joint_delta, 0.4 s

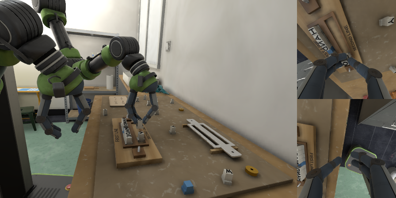R joints 22 -7 136 32 -100 141, 404 -290 898, 0 0 -100, -86 -51 -1, 21, tips 0 -20 145, 12 18 147, -12 19 147. L joints -38 30 83 -8 -69 -151, 586 -183 891, 0 -23 -97, 97 -23 5, 5, tips 0 11 145, 12 -8 145, -12 -14 147. Torso joints 569. Base. Camera 596 -625 1080, 2 96 -27, 100 0 7

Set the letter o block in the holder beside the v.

R500500500500500500499t500500500i500500500m500500500 L500490476502536505495t500496498i500500500m500506498 B500500500
